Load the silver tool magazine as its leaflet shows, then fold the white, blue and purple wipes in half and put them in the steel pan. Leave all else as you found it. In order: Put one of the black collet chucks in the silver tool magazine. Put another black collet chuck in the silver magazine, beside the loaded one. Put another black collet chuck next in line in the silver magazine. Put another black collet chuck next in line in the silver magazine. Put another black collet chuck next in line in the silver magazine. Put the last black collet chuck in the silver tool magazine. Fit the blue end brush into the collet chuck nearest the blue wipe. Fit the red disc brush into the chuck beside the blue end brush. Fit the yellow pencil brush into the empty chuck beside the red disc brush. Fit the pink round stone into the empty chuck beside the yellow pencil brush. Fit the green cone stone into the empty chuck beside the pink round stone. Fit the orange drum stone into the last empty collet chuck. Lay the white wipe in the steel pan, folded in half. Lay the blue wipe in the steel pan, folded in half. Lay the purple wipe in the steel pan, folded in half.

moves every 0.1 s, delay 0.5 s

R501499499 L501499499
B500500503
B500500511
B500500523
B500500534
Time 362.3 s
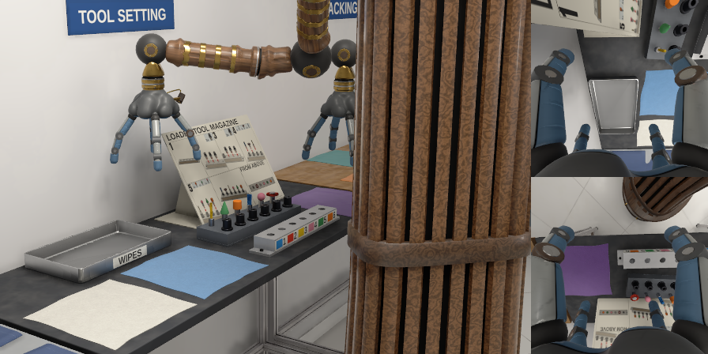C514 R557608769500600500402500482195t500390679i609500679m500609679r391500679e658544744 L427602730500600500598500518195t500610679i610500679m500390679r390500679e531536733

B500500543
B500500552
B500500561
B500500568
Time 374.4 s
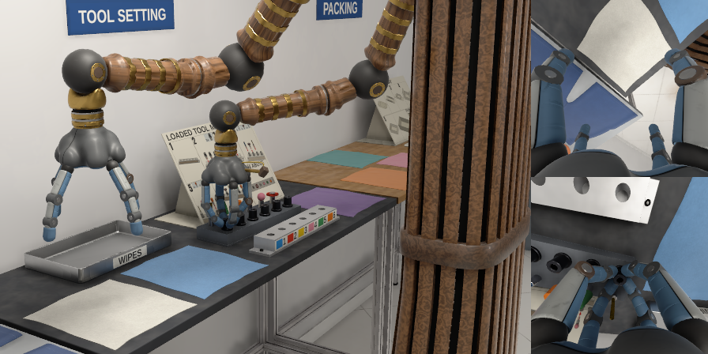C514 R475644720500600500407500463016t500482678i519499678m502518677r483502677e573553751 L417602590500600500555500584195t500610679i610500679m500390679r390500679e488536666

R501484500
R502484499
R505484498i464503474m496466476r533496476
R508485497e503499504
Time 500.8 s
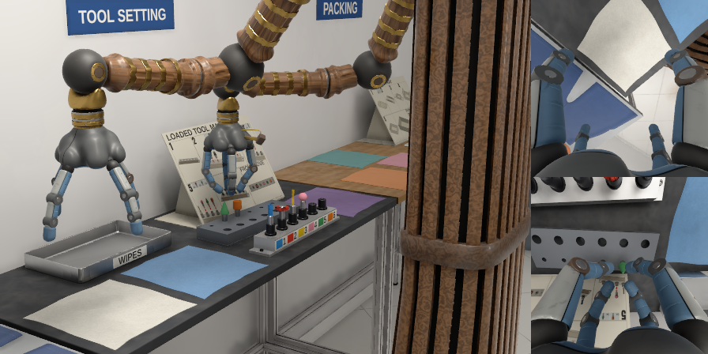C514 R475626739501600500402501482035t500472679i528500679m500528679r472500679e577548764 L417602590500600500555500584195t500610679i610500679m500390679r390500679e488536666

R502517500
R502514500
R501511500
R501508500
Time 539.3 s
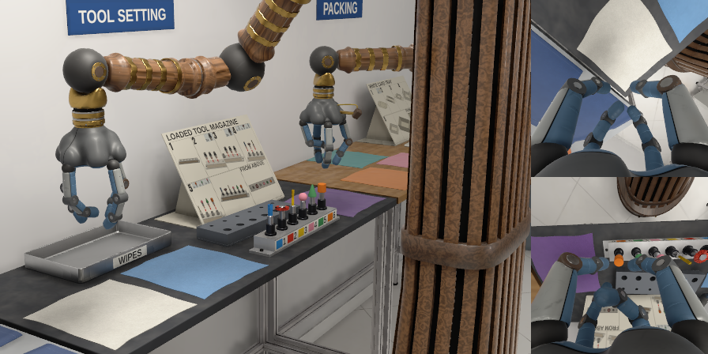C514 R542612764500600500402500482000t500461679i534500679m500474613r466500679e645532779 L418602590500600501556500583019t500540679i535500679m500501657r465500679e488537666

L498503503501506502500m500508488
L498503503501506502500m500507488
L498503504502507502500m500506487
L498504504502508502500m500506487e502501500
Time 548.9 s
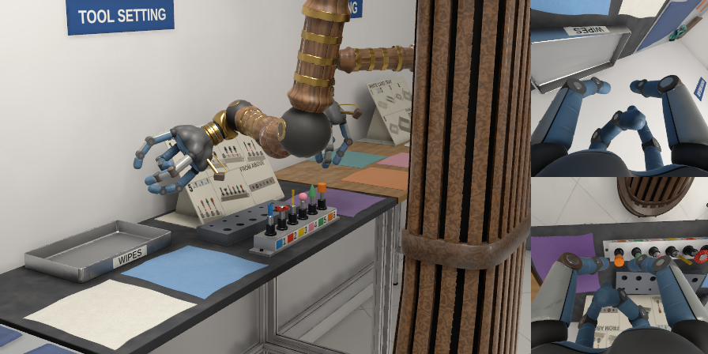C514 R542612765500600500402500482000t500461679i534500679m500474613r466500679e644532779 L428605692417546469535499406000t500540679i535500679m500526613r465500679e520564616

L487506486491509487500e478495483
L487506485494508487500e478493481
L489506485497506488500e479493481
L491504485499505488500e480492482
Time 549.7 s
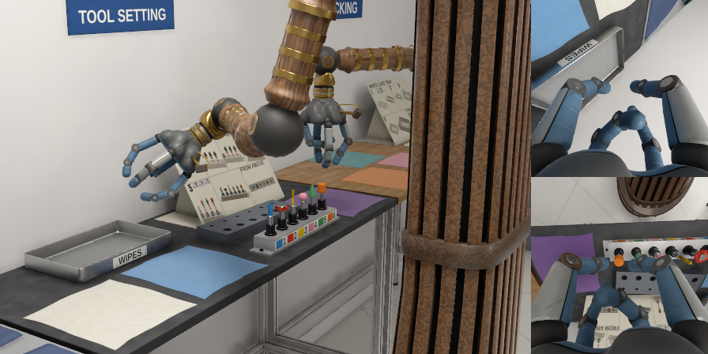C514 R542612765500600500402500482000t500461679i534500679m500474613r466500679e644532779 L420611686423560478501466406000t500540679i535500679m500526613r465500679e504561602

L499500487501504490500e485490483
L501500488501504490500e485490484
L502499488502503490500e486490484
L504498488502503490500e487490484
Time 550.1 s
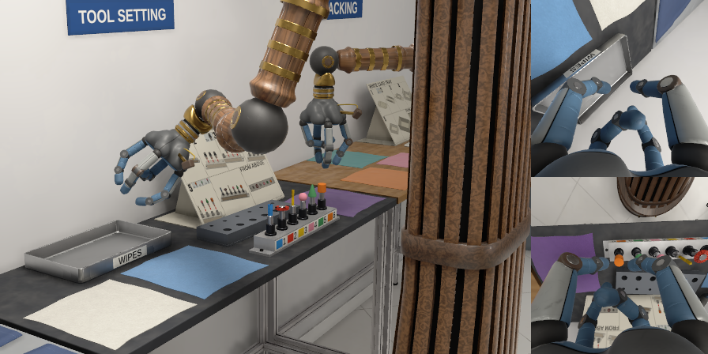C514 R542612765500600500402500482000t500461679i534500679m500474613r466500679e645532779 L418612682432571482490467406000t500540679i535500679m500526613r465500679e498558596

L505498487501504491500e488490484
L506498488501504491500e489490484
L507498487501503491500e490490485
L508497488501503491500e490490486
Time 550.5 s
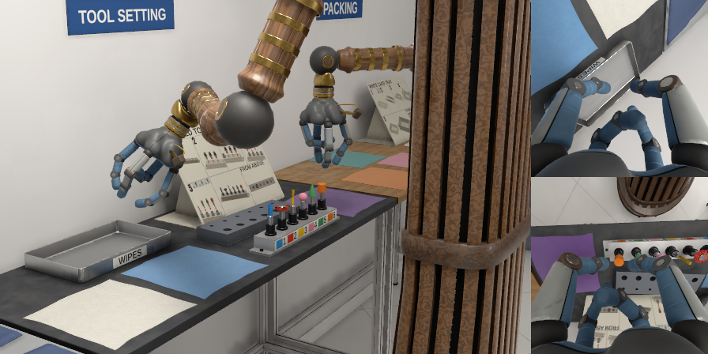C514 R542612764500600500402500482000t500461679i534500679m500474613r466500679e645532779 L418613677443581488480471406000t500540679i535500679m500526613r465500679e490553586

L508497488501504491500e491490486
L510497488501504491500e492490486
L510497488500503492500e492490487
L510497488500503492500e492490488
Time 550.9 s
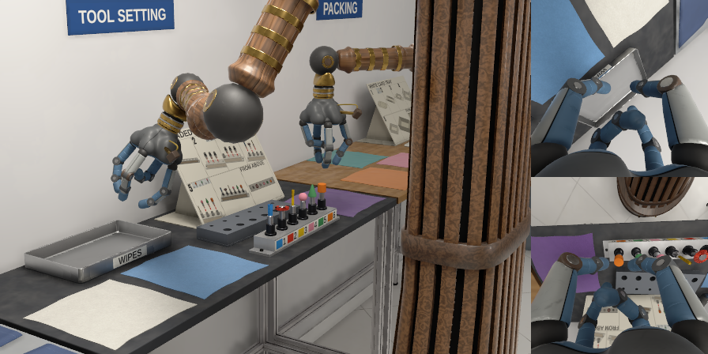C514 R542612764500600500402500482000t500461679i534500679m500474613r466500679e645532779 L421612673452587491472475407000t500540679i535500679m500526613r465500679e487549580

L511496489501503492500e494490488
L511496489501503493500e494490488
L511496489500503493500e495491489
L511496489500503493500e495492490
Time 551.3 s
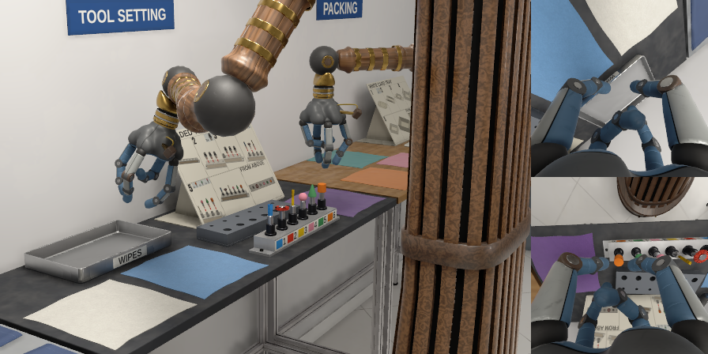C514 R542612764500600500402500482000t500461679i534500679m500474613r466500679e645532779 L426612667464593495463481409000t500540679i535500679m500526613r465500679e482544571

L511496490501503493500e495492490
L511496490501502494500e496492490
L511495491500502494500e496492491
L511495491500503494500e496492492
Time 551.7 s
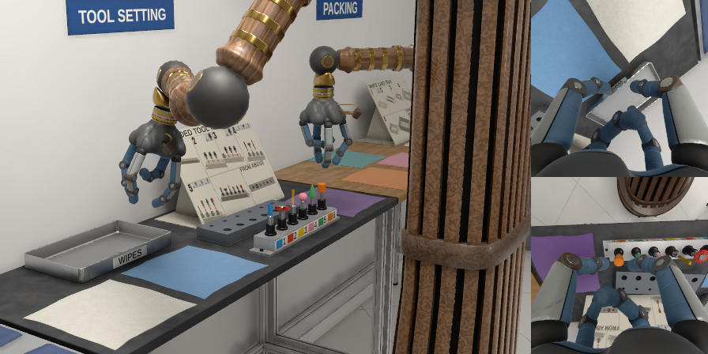C514 R542612764500600500402500482000t500461679i534500679m500474613r466500679e644532779 L430610663473596497458485411000t500540679i535500679m500526613r465500679e481541567

L511496491500502494500e497493492
L511496492500502495500e497493493
L510496492500502496500e497493493
L509496493501502496500e498494494
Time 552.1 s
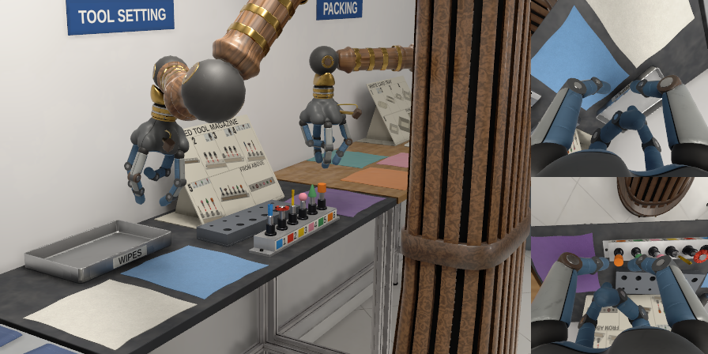C514 R541612764500600500402500482000t500461679i534500679m500474613r466500679e644532779 L436609659483599498452490413000t500540679i535500679m500526613r465500679e479536560

L508497494501501496500e498495495
L507497494500501496500
L507497494500501496500
L507497495500501497500
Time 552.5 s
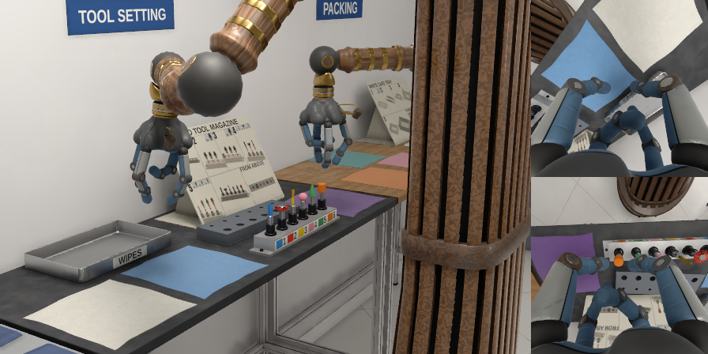C514 R541612764500600500402500482000t500461679i534500679m500474613r466500679e644532779 L440607656489599499449494414000t500540679i535500679m500526613r465500679e478534557

L506497496500501498500e497496497
L506497496500501498500e496495497
L505498497500501498500
L504498497
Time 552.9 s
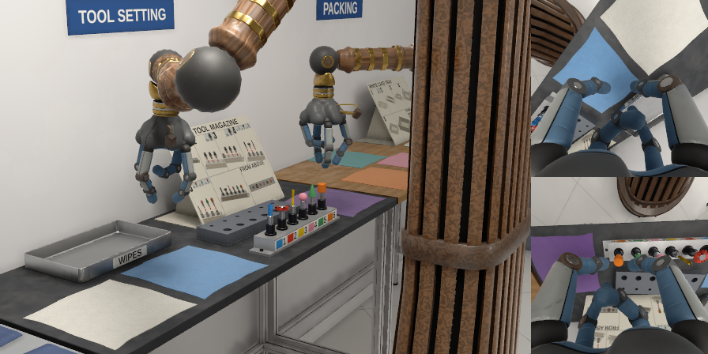C514 R542612764500600500402500482000t500461679i534500679m500474613r466500679e644532779 L443606653495600500447497415000t500540679i535500679m500526613r465500679e478531554

L503499498500500499500
L502499498
L501499499500500499500
hold
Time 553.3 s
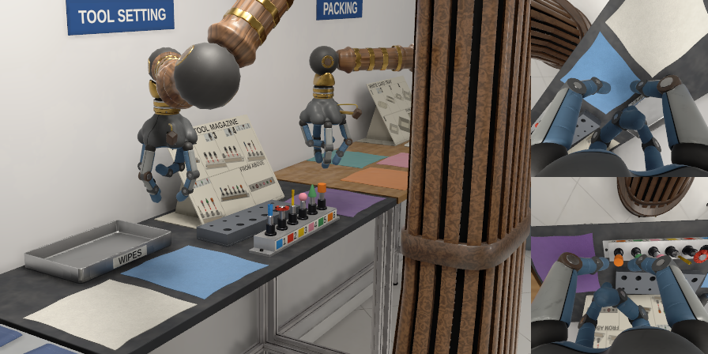C514 R541612764500600500402500482000t500461679i534500679m500474613r466500679e644532779 L445605651498600500446499416000t500540679i535500679m500526613r465500679e477529552

hold
B500501500
B500506500
B500515500
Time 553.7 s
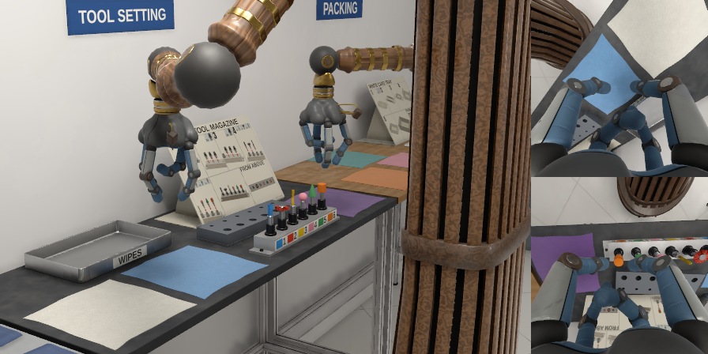C514 R542612764500600500402500482000t500461679i534500679m500474613r466500679e644532779 L446605651500600500446500416000t500540679i535500679m500526613r465500679e478529552

B500526501
B500535501
B500543501
B500550501
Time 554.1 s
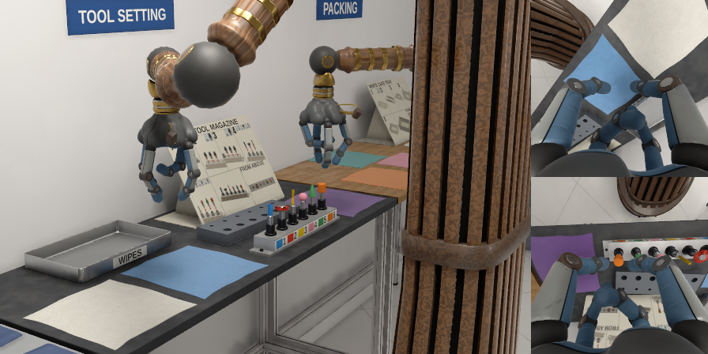C514 R541612764500600500402500482000t500461679i534500679m500474613r466500679e644532778 L446605650500600500446500416000t500540679i535500679m500526613r465500679e477529551

B500555501
B500558501
B500560501
B500560502
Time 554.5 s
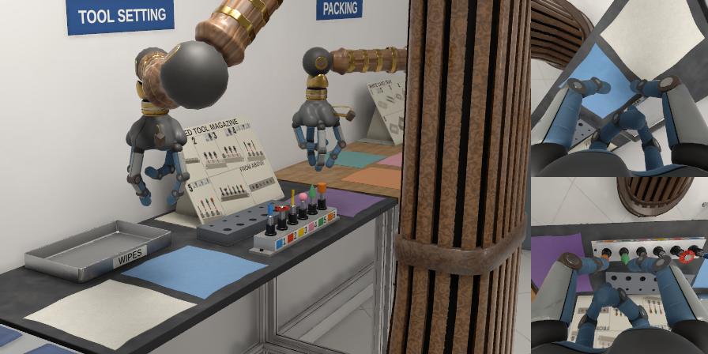C514 R535612754500600500402500482000t500461679i534500679m500474613r466500679e638532771 L439605640500600499446499416000t500540679i535500679m500526613r465500679e472529543

B500558502
B500554501
B500548501
B500541501
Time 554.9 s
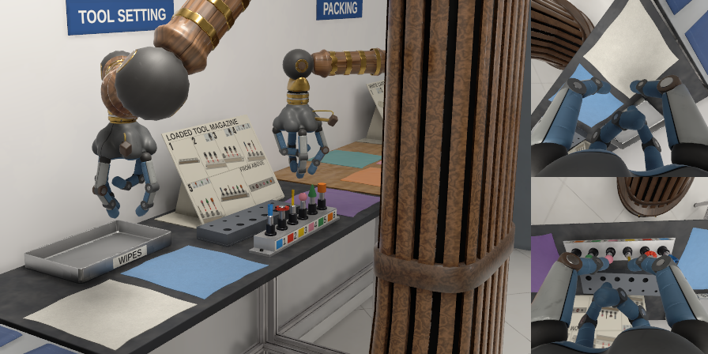C514 R520612733500600500402500482000t500461679i534500679m500474613r466500679e625532751 L426605619500600500446500416000t500540679i535500679m500526613r465500679e459529523

B500533501
B500524501
B500513500
hold
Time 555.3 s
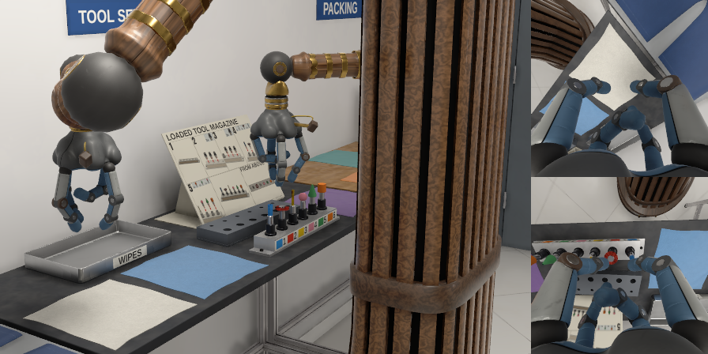C514 R505612709500600500402500481000t500461679i534500679m500474613r466500679e608532726 L411605595500600500447500415000t500540679i535500679m500526613r465500679e443529497

hold
hold
hold
hold
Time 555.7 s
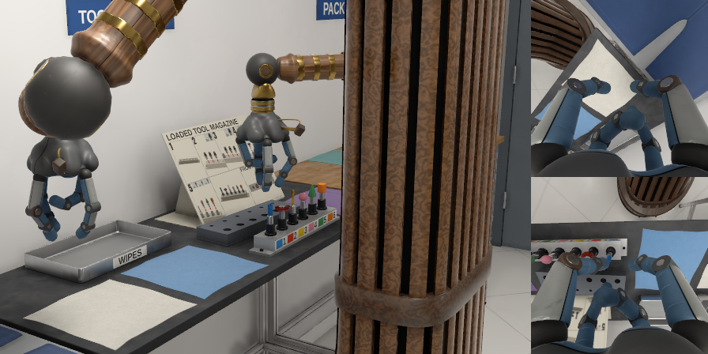C514 R499612700500600500402500481000t500461679i534500679m500474613r466500679e602532717 L405605585500600500447500415000t500540679i535500679m500526613r465500679e438529488

hold
hold
hold
hold
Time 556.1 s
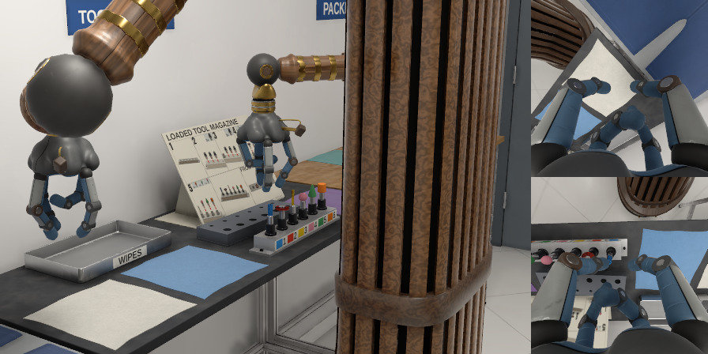C514 R499612701500600500402500481000t500461679i534500679m500474613r466500679e602532717 L405605586500600500447500415000t500540679i535500679m500526613r465500679e438529487

R497499496500498500500
R492499490500497500500
R488499485500496500500 L501500500
R485498482500494500500
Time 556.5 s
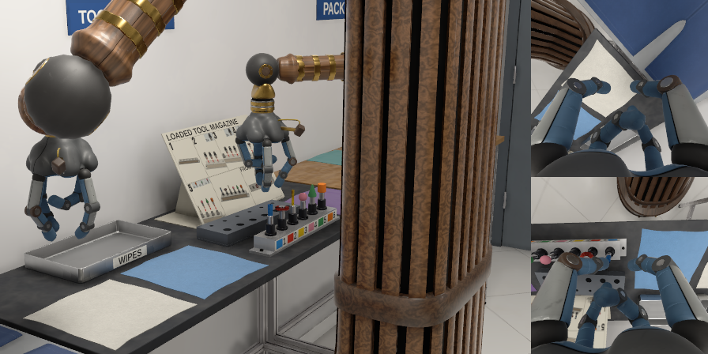C514 R499612700500600500402500481000t500461679i534500679m500474613r466500679e602532717 L405605586500600500447500415000t500540679i535500679m500526613r465500679e437529487

R482498479500493500500 L500500500
R480498477500493500500 L501500501
R478498474500492500500e471512497 L501501501
R477497473500491501500e469512495
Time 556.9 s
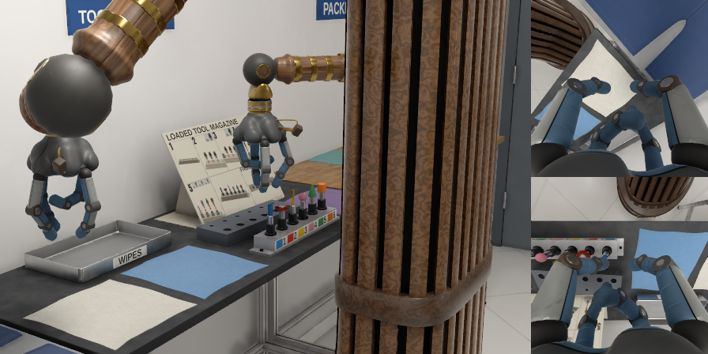C514 R496612698500600500402500478000t500461679i534500679m500474613r466500679e599533717 L405605586500600500447500415000t500540679i535500679m500526613r465500679e437529487

R475497471500491501500e466512495 L502500501
R473497470500490500500e462512494 L502500501
R473498468500490500500 L501500501
R472497467500489501500 L501500501500501500500
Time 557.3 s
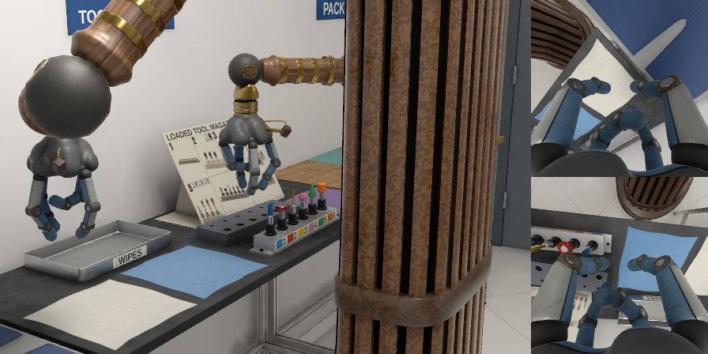C514 R488611689500600500405500468000t500461679i534500679m500474613r466500679e589536718 L405605586500600500447500415000t500540679i535500679m500526613r465500679e437529488

R472497467500489501500 L501501501
R471497467500489501500 L501501501
R471497468500490501500 L502500502
R472497468500490501500 L502500502
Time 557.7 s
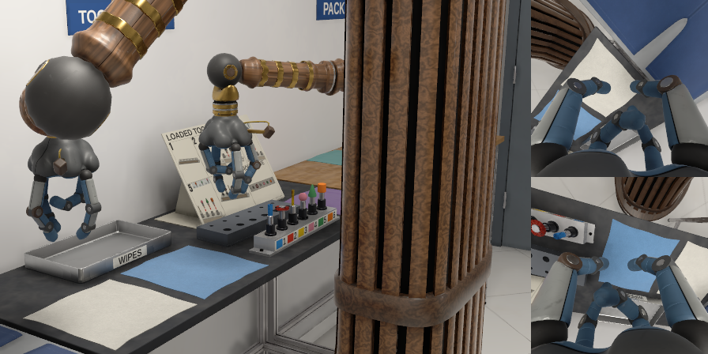C514 R474610674500600500412500453000t500461679i534500679m500474613r466500679e570543715 L405606587500600500447500415000t500540679i535500679m500526613r465500679e437530488

R473497468500490501500
R474497469500490501500 L502500501
R475498472500490501500 L502500502
R476498474500491501500
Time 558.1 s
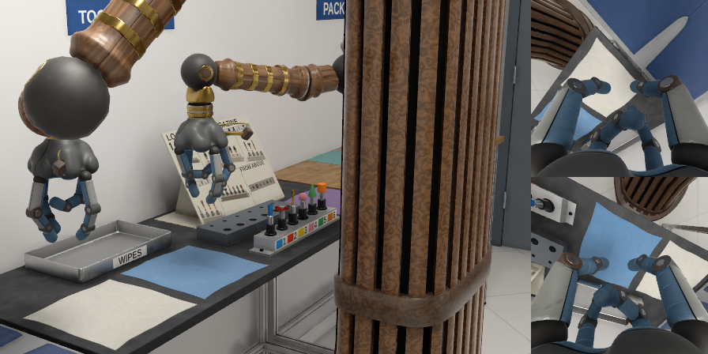C514 R462609662501600500420500440000t500461679i534500679m500474613r466500679e556546711 L405606587500600500446500416000t500540679i535500679m500526613r465500679e437530489

R478497476500492502500 L502500502
R480497478499492502500
R482497481499493501500
R485498483500494501500 L501499501
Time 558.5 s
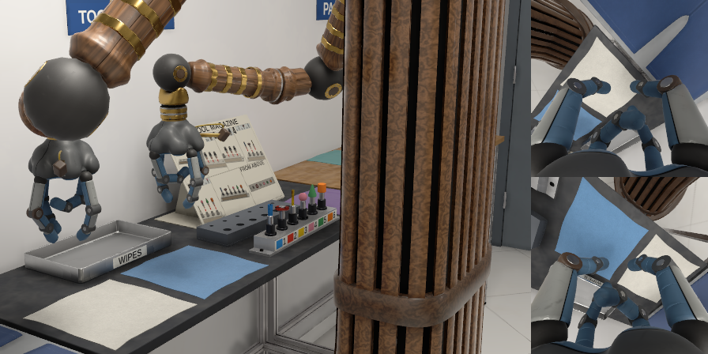C514 R449608648501600500430501428000t500461679i534500679m500474613r466500679e538547705 L405607588500600500446500416000t500540679i535500679m500526613r465500679e437530489

R488498486500495502500 L501500502
R490498490499497502500
R495499495499498501500
hold
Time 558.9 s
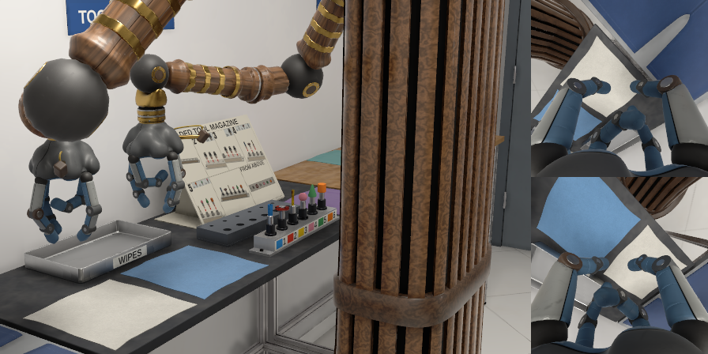C514 R438607636501600500441501419000t500461679i534500679m500474613r466500679e521545699 L405607588500600500446500416000t500540679i535500679m500526613r465500679e437530490

hold
L502499500
hold
hold
